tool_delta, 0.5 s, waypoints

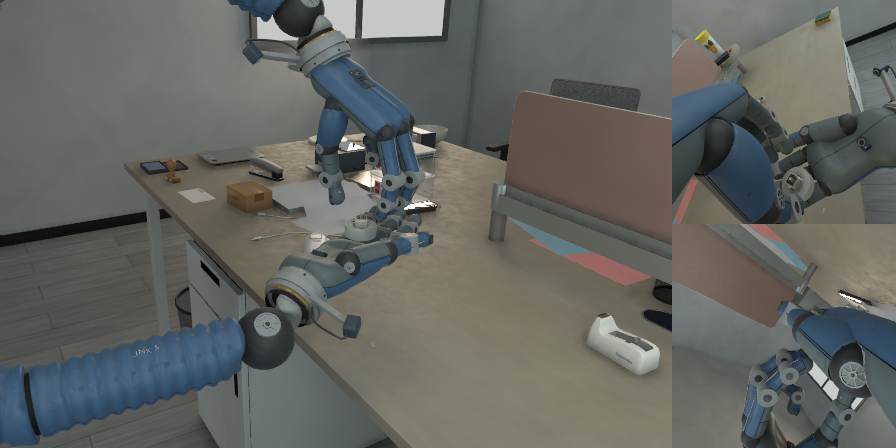R 74 274 897, 27 -86 44, 43 52 74, 45, tips 92 165 119, 46 229 155, 8 245 162, -31 231 155. L 48 320 922, -1 100 6, -86 -4 52, 64, tips 26 -30 198, 42 -120 200, 11 -119 199, -18 -65 107. Camera 625, 1 37 93, 100 -2 0

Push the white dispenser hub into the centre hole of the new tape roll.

R500500500500500500499t500500500m500500500r500500500 L565489455513561496499t500500500i500500500m500500500r500500500
